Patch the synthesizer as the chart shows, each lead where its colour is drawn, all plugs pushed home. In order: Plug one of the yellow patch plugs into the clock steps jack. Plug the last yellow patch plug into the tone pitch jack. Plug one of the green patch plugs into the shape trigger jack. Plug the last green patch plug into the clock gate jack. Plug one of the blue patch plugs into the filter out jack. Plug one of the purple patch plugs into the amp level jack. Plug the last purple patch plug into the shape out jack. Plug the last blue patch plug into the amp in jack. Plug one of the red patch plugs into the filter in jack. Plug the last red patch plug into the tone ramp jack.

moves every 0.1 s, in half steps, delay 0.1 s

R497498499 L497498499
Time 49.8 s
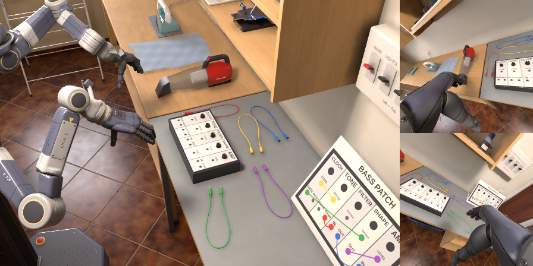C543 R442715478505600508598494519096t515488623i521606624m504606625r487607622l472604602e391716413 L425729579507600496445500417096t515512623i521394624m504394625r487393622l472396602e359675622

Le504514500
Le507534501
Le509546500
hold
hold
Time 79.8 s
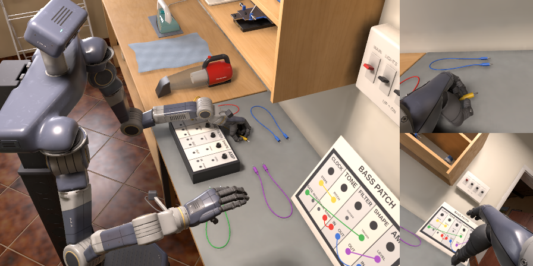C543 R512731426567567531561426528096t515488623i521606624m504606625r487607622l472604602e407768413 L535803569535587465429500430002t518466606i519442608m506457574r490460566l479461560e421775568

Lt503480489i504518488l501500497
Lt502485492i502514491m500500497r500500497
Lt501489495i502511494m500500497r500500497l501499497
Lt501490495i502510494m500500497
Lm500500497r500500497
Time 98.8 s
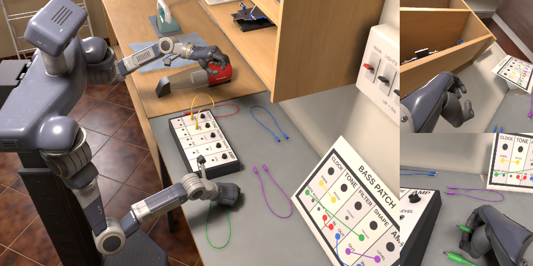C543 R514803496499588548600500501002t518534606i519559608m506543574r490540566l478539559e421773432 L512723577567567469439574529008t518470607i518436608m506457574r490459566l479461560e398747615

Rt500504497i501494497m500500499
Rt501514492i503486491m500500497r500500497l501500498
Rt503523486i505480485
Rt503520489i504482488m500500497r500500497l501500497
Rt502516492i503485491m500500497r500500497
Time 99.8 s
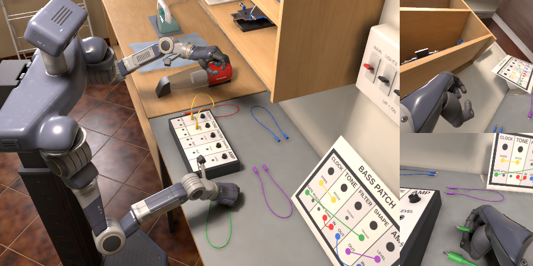C543 R514803496500588548600500501000t517535606i519556608m506543567r490540559l479540554e421773432 L512723577567567469439574529008t518470607i518436608m506457574r490459566l479461560e398747615

Rt504521486i505480485m500500497l500501498
R497482499t504522486l500501498
R497458499m500501498r499501499
R498438501490490498500t503519488i505481486l500501499
R498426505479476497500t502515492i503485490m500501498r499501499l500501499
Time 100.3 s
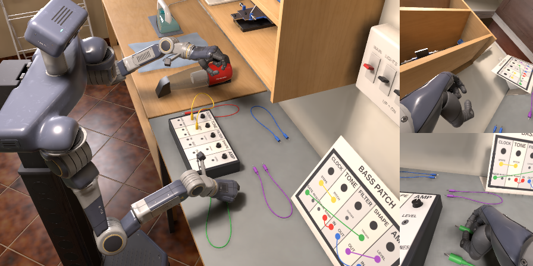C543 R514797496499588547600500502000t518536606i519556608m506544563r490541557l478541552e422773431 L512723577567567469439574529008t518470607i518436608m506457574r490459566l479461560e398747615

R498426510469466496500m500501499r500501499
R497432513463462494500t502517490i504483488
R496436513462460492500t503519488i504481486r500502499e588438478
R496438513463458489500t503521486i504479484
R494438514463458485500
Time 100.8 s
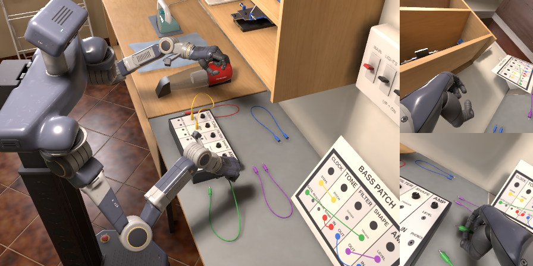C543 R513779498495599516594500535000t517536606i519556608m506545562r490543556l478542551e443761425 L513723577567567469439574529008t518470607i518436608m506457574r490459566l479461560e398747615

R492438515467460483500t503517490i504483488
R490442521468460480500t502513493i503487491m500501499r500501499l500501499
R489446528469460478500t501509495i502490494
R489452537471460474500
R488458544473460473500m500499501r500499501
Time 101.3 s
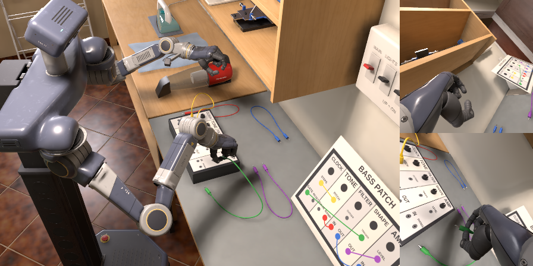C543 R512763504514598485574500567000t517536606i519556608m506546561r490544555l478543550e459746426 L512723577567567469439574529008t518470607i518436608m506457574r490459566l479461560e398747615

R489468550477460471500e534456519
R489476555478460469500t501510495i501489493l501499501e528464520
R489484555479460468500t502513493i502487491
R488492557483458466500t502511494i502489493
R488498557487458464500t502513493i503487492
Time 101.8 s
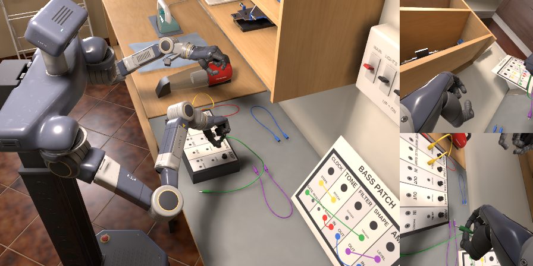C543 R511756518548584476543501590000t517536606i519556608m506545562r490543556l478542551e467736432 L512723577567567469439574529008t518470607i518436608m506457574r490459566l479461560e398747615

R488502555490460462500t502515491i503485490
R487506554492460462500t503517490i504483488
R486508552494460461500t503519488i505481486e499502498
R483512551496460462500t503521486i505480484
R481518547501460462500
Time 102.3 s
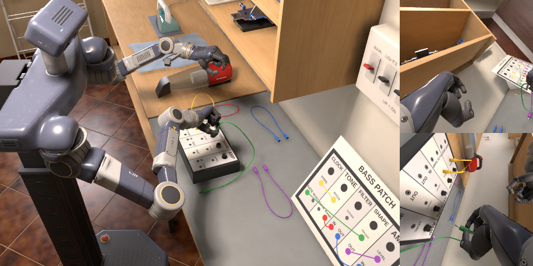C543 R509757535581559495506501600000t518536606i519556608m506545562r490543556l478542551e468736435 L512723577567567469439574529008t518470607i518436608m506457574r490459566l479461560e398747615

R474532533504460462500
R462548517504462464500
R456556502505472475500
R459558494504486489500t502519488i504481486
R472552494t502515492i503485490m500501499r500501499l500501499
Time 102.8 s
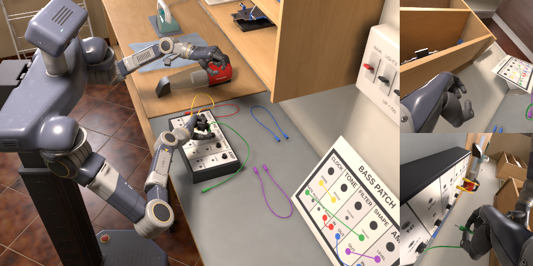C543 R501767542591534523475500597000t518536606i519556608m506545562r490543556l478542551e458747428 L512723577567567469439574529008t518470607i518436608m506457574r490459566l479461560e398747615

R487544496t501510495i502489493
R495528498t501509495i502490494
hold
Rt502510494m500499501l500499501
R498498496
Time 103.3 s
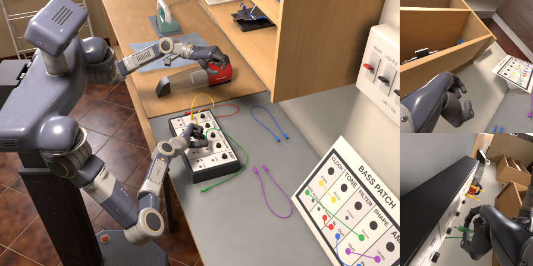C543 R498776541591533524475500597000t517535606i522556608m506546561r490544555l478543550e450755427 L512723577567567469439574529008t518470607i518436608m506457574r490459566l479461560e398747615

hold
hold
hold
hold
hold
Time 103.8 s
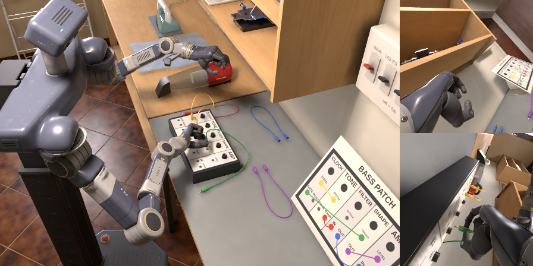C543 R498776541591533524475500597000t517535606i521556608m506545562r490544555l478542551e451755427 L512723577567567469439574529008t518470607i518436608m506457574r490459566l479461560e398747615

R503502496512500496500
R504506496521500494500
R504506494526500494500t504511494i500489493r500499501
R504506494524500495500t503510495i499490494
R503508496514500497500
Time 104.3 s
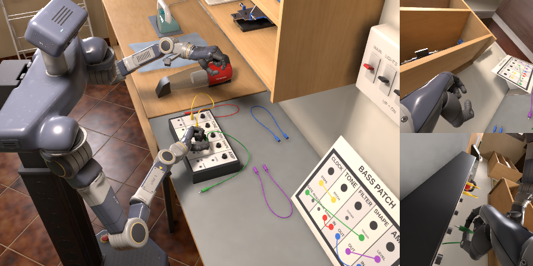C543 R500777541592526528475486596000t518535606i519556608m506545562r490543556l478542551e438765427 L512723577567567469439574529008t518470607i518436608m506457574r490459566l479461560e398747615

R499506498i502491495
R499504498
hold
hold
hold
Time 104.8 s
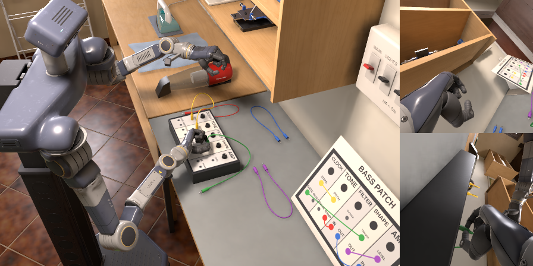C543 R500778541592525529475483595000t518535606i519556608m506545562r490543556l478542551e429770430 L513723577567567469439574529008t518470607i518436608m506457574r490459566l479461560e398747615

hold
hold
R497496499
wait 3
R498500496
R498504496
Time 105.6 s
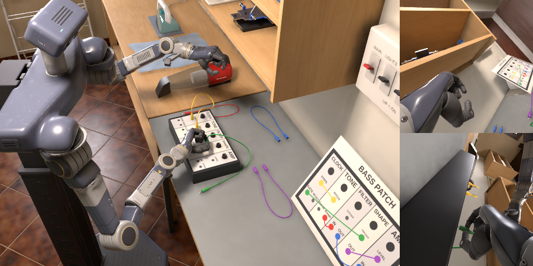C543 R500778541592525529475483595000t518535606i519556608m506545562r490543556l478542551e429770430 L512723577567567469439574529008t518470607i518436608m506457574r490459566l479461560e398747615

R496508497
R497508499
R498510496
R496510497
R496510497t502511494i502489493
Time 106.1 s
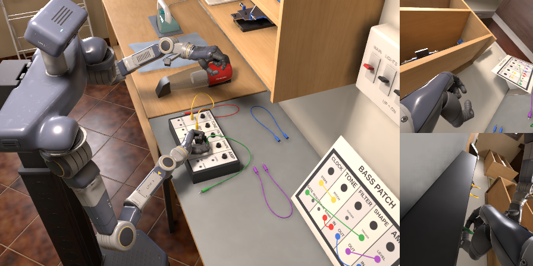C543 R500779541592525529474483595000t518535606i519556608m506545562r490543556l478542551e427771430 L512723577567567469439574529008t518470607i518436608m506457574r490459566l479461560e398747615

Rt503513493i503487492
Rt503516491i503485490
Rt504518489i504483488
Rt504520488i504481487
R501508497t504522486i505480485
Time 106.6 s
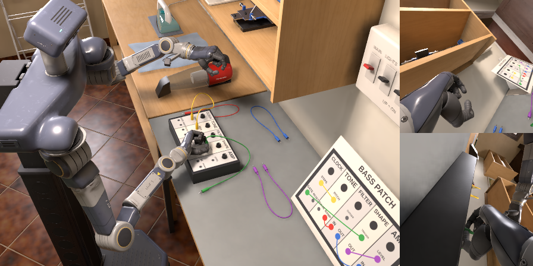C543 R499780541592524530474483595000t517536606i519556608m506545562r490543556l478542551e426771431 L512723577567567469439574529008t518470607i518436608m506457574r490459566l479461560e398747615

R501514497
R502520495i505479484
R501526493t505521486
R504528494
R505530493
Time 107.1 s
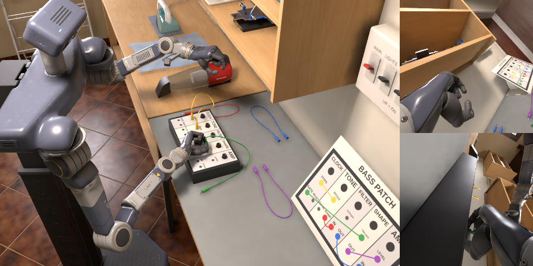C543 R499781541592524530474482595000t515537605i518557609m506545562r490543556l478542551e424772431 L512723577567567469439574529008t518470607i518436608m506457574r490459566l479461560e398747615

R506530495
R506528495
hold
R508516494
R508508494
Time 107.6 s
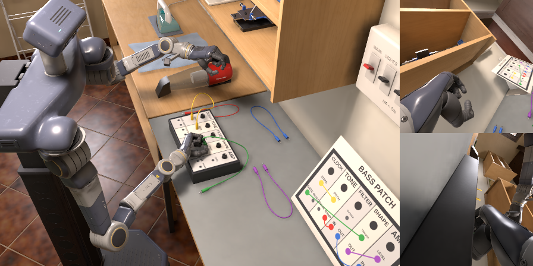C543 R498783541592524530473482595000t515537605i518558609m506545562r490543556l478542551e422773433 L512723577567567469439574529008t518470607i518436608m506457574r490459566l479461560e398747615

R506506495
hold
hold
hold
R502510495
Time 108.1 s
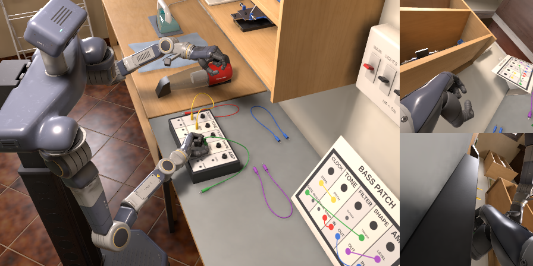C543 R499783541592525530474482595000t516537605i518557609m506545562r490543556l478542551e423773432 L512723577567567469439574529008t518470607i518436608m506457574r490459566l479461560e398747615

R502514495
R502518495
R502522495
R504522494
Rt505521487i505477483
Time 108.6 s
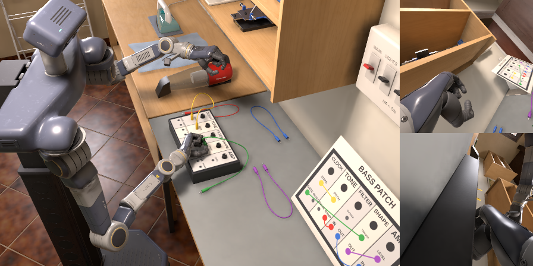C543 R498783541592524530474482595000t515537605i518558609m506545562r490543556l478542551e421773433 L512723577567567469439574529008t518470607i518436608m506457574r490459566l479461560e398747615

R506514495
R505508497
R505506497
hold
hold
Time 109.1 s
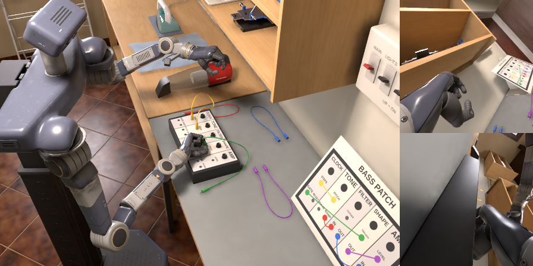C543 R498783541592525530474482595000t515537605i518557609m506545562r490543556l478542551e422773433 L512723577567567469439574529008t518470607i518436608m506457574r490459566l479461560e398747615

hold
Ri505476482
R504502496
R504496496
R504488496
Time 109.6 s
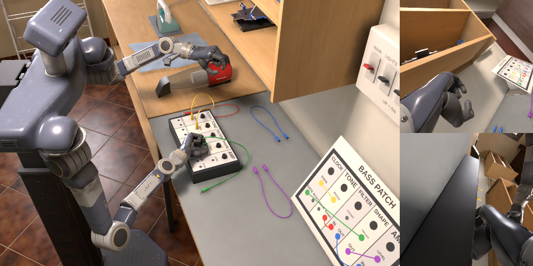C543 R499783541592525530474483595000t516537605i519557609m506545562r490543556l478542551e422773432 L512723577567567469439574529008t518470607i518436608m506457574r490459566l479461560e398747615

R501480497
R496472500496500500500t504519488i504480485r499501499
R494470501484500504500t503515492i503484489m500501499r499501498l500501499e604440470
R496476502477500507500t502511494i502488492e631416475
R498482501475502508500e619412492
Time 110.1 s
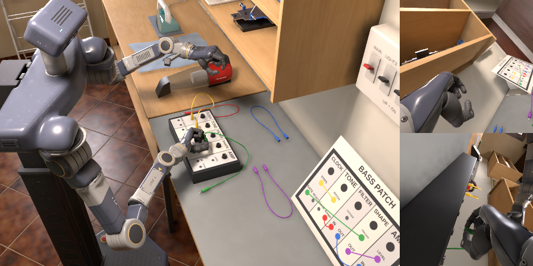C543 R499777541592529527475490596000t517536606i519556609m506545562r490544555l477542550e436766428 L512722577567567469439574529008t518470607i518436608m506457574r490459566l479461560e398747615

R498488501479502508500t502511494r500500501l501500501e580434503
Rt503513493i499487492m500499501e536466504
R496496497t503512494i497488493
hold
hold
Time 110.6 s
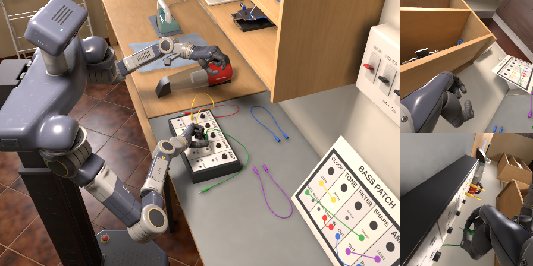C543 R499776541591536522476500597000t517536606i521556609m506545562r490544556l478542551e453752427 L512723577567567469439574529008t518470607i518436608m506457574r490459566l479461560e398747615

hold
hold
R499500498t504513492
R499500498
hold
